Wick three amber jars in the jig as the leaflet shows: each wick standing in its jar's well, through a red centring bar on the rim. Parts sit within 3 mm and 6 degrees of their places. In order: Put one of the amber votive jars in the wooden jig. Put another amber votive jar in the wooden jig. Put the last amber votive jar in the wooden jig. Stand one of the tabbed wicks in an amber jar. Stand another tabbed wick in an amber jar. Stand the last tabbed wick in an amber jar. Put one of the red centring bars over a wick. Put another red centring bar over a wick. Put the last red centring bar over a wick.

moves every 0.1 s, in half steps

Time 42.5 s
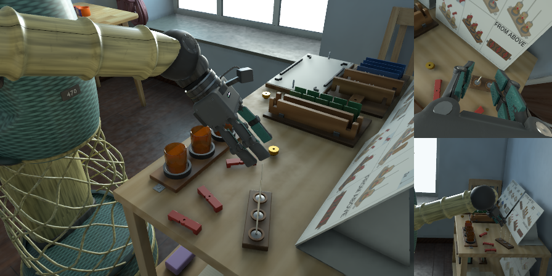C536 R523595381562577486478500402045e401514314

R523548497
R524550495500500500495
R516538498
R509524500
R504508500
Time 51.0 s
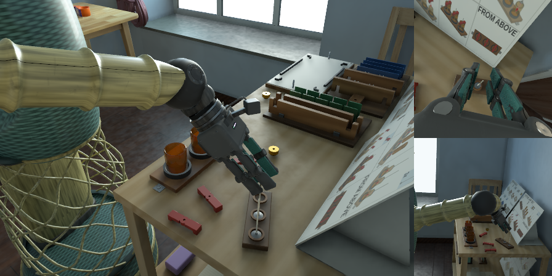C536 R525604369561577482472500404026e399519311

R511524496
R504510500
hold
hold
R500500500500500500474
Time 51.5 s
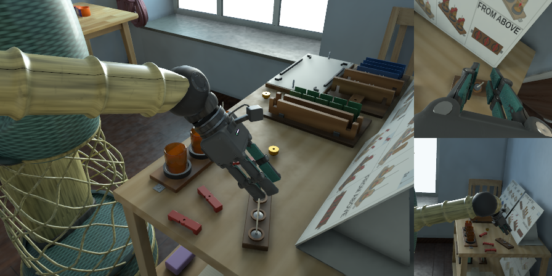C536 R526606368561577482472500404026e400520311

R500500500
hold
hold
hold
hold
R499484502
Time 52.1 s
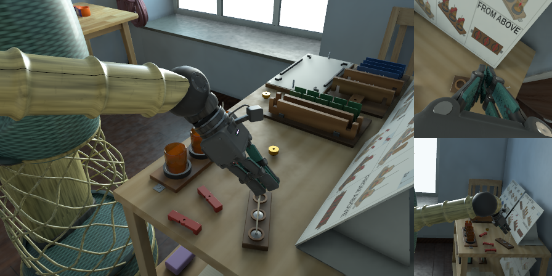C536 R526606368561577482472500404002e400520311

R496468509
R484456530500496500500
R472454553500494500500
R462454571500490500500
R456460583500488500500e495472511
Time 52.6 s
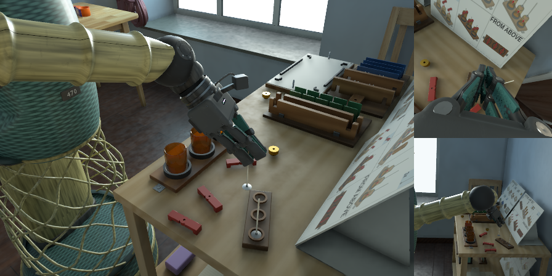C536 R519594380562577485477500403002e398513313

R454464589500484500500e499474513
R453470591501484503500e501474513
R451472590501482503500
R451474590502482501500
R451478590502484501500
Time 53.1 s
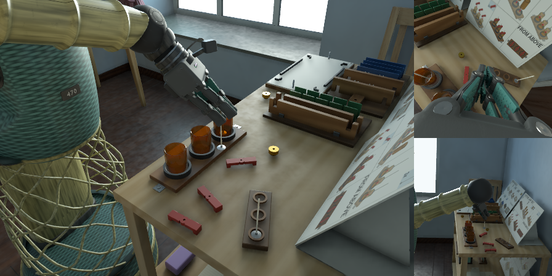C536 R506586404564577495492500400002e398506317

R453482591500484500500
R454488589500486500500
R457498582502488501500
R470510559501492503500
R483518534499494502500
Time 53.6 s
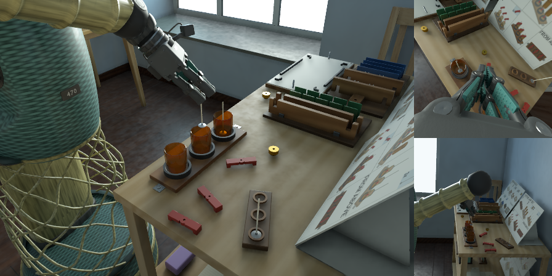C536 R496586424563577501502500400002e403500325

R494518515
R498512504
R499506502
hold
hold
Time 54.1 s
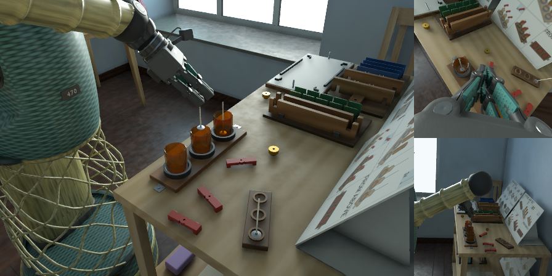C536 R495588425563577502503500400002e406500325

hold
R500518500
R500540500
R500560500
R500566500e533548489
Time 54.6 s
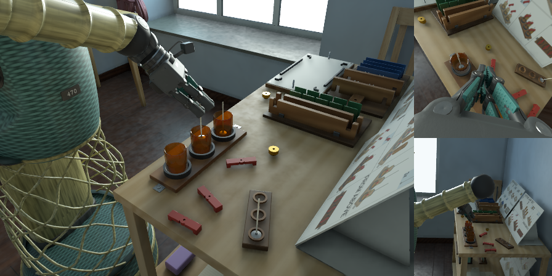C536 R495598425563577502503500400002e409504325

R497554501e528542491
R499536502e518526495
R499520502e510512498
R500512500e505508498
Re503504499
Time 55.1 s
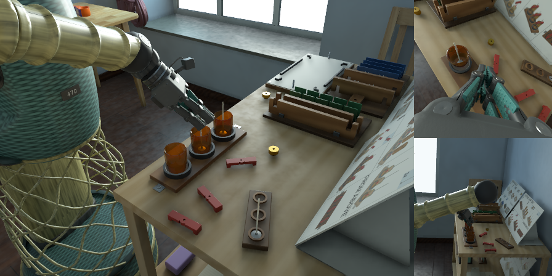C536 R495605425563577502503500400002e414512324

R500502500
hold
hold
R500500500500500500516
hold
hold
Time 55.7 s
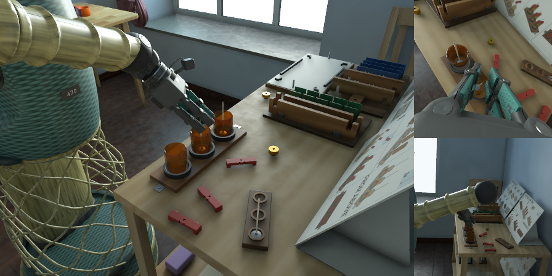C536 R495605425564577502503500400022e414512324

hold
hold
hold
R494480499
R488458497
R488448484
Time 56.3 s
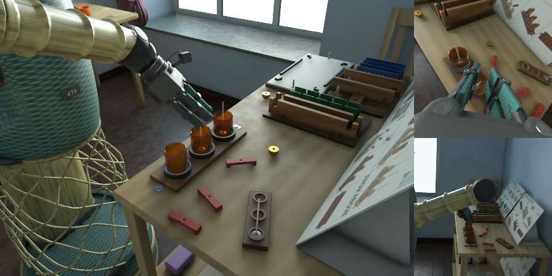C536 R493600424564577502503500400022e411509323

R497452463500502500504
R512464438502506501500
R525474419500512500506
R534484408500516500500
R539492403500518500505
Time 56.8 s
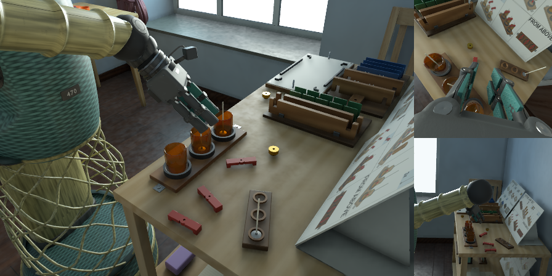C536 R499592405563577497494501400033e396507316

R541496398498520499500
R541498398498520499505
R542500400498522499500
R542504400498522499505
R542504400498520499500e486522483
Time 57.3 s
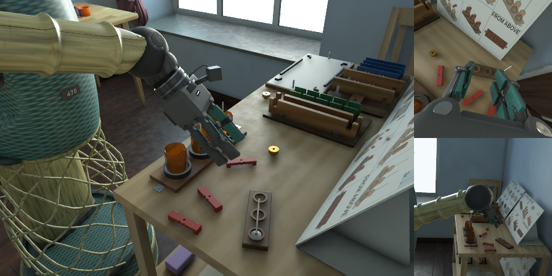C536 R510592377562577484475500403045e389510311

R541504402498518499500
R536506413500514500500
R531506431500510500500
R520502454498506499500
R511500476498504499500
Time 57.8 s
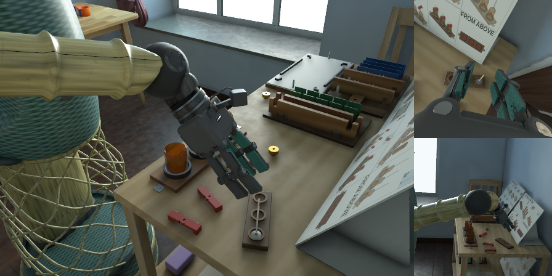C536 R518593359560577478466500406045e387515308

R506500492
R503500497
hold
hold
hold
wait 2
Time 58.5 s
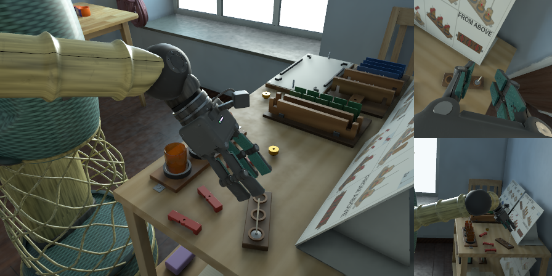C536 R518593358560577478465500406045e387515308

hold
R501498503
hold
R499500502
hold
R500502500500500500494
R507516499
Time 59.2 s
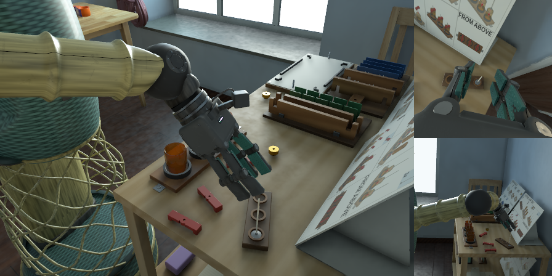C536 R518593358560577478465500406041e387515308

R515534496500500500488
R520550494
R521552492500500500496
R516538494
R510524498
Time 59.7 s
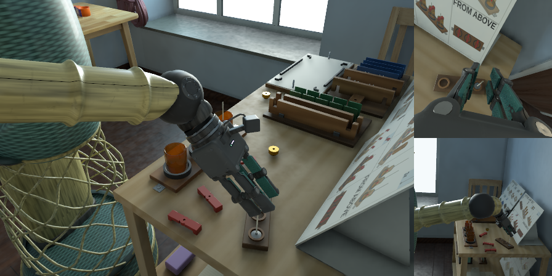C536 R523605356559577478465500406026e393520308

R504510500
hold
hold
R500500500500500500474
hold
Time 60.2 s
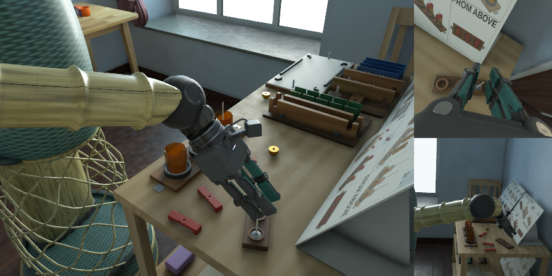C536 R523606356560577478465500406014e394521308

hold
hold
hold
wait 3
R498482504
R494466508
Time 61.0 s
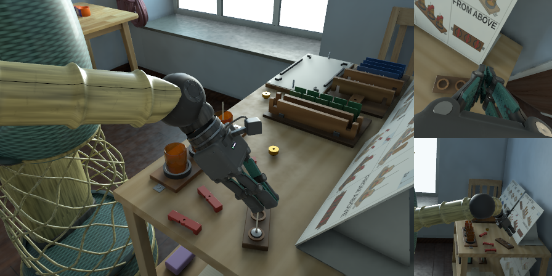C536 R523604356560577478465500406002e393520308

R476454529500504500500
R458452549500508500500
R445454565500510500500e492466514
R439460574500512500500e498462519
R435468576499516502500e507460523
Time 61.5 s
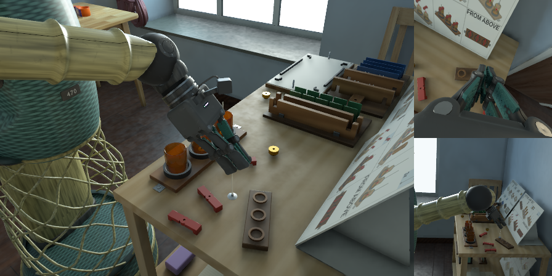C536 R510592371559576473458500409002e390512311

R435470578499516502500
R432472579501516503500
R432474579502518501500
R432478579499518502500
R433482582499516502500
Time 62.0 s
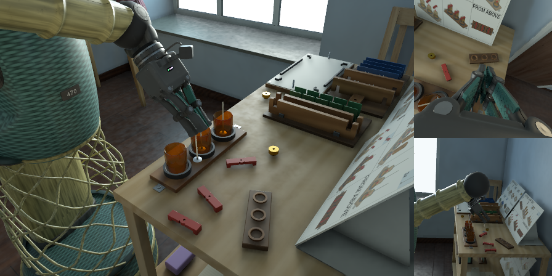C536 R492585392554577464445500417002e395499320

R435488578501514503500
R441498570501512503500
R456510550e532484532
R475520533500504500500
R487520514
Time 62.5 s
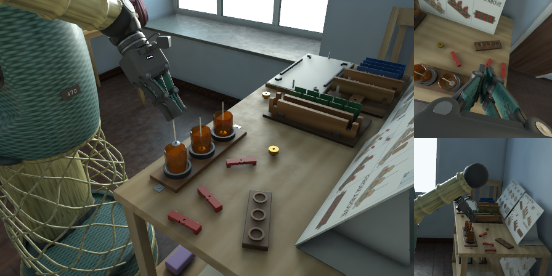C536 R480587406551577461439500421002e403492330

R496512505
R499506502
hold
hold
hold
R500518500
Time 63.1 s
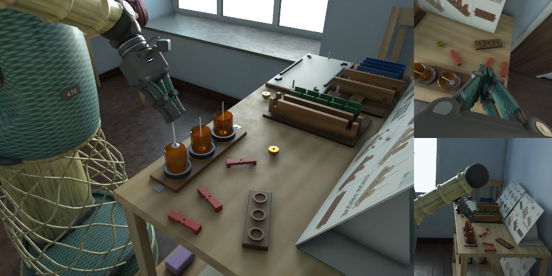C536 R480588406551577461439500421002e404493331

R498540499
R500560500
R499566502
R499554502
R498534499
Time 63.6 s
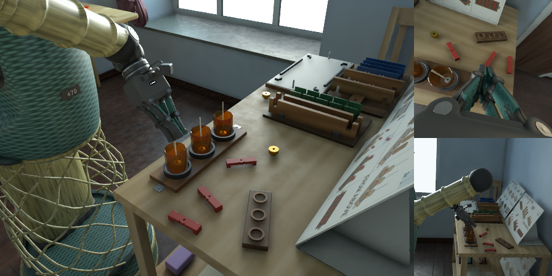C536 R480602406551577461438500421002e413499331

R500518500
R499512502
hold
R500502500
hold
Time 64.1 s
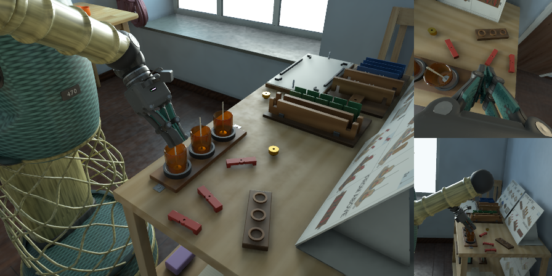C536 R480605406551577461439500421002e414501331

hold
R500502500499502502516
hold
R502500501500500500500
hold
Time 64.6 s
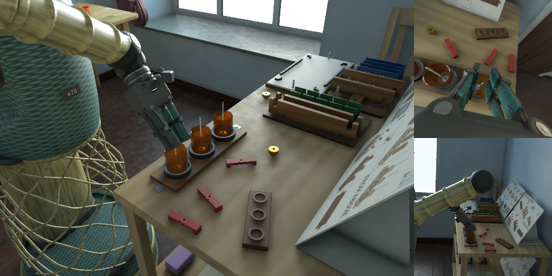C536 R480605406550577460438500422022e415501331

hold
hold
R500480500
R499460497
R499452488
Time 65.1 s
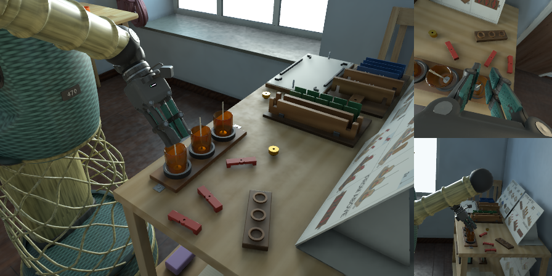C536 R480601405550577460438500421022e412498331

R502460475500500500505
R502482455502498501500
R501506439502496501517e446528450
R501526424501494503500e444542440
R502540416501494503514e438550437
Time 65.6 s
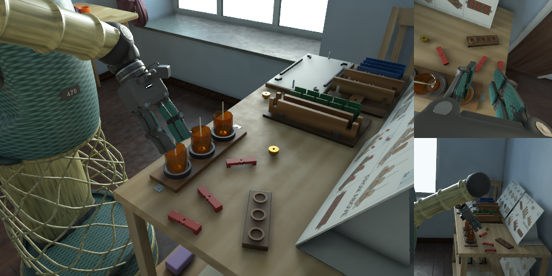C536 R480599392550578463440500420039e397502320

R501548413502494501500
R500550417502494501503
R500544430499494502500
R501536448499496502500
R501522468
